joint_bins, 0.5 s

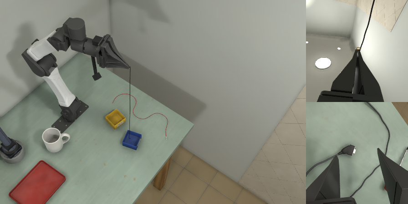R joints -14 -39 145 42 80 113, 315 -292 111, 55 4 -84, 70 -58 43, 75. L joints -10 -21 65 42 94 1, 354 366 539, 97 25 6, -25 97 -3, 2. Camera 849 -253 1487, -29 48 -83, 81 59 6

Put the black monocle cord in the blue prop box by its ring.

128 128 128 128 128 128 255 128 119 156 137 125 128 0
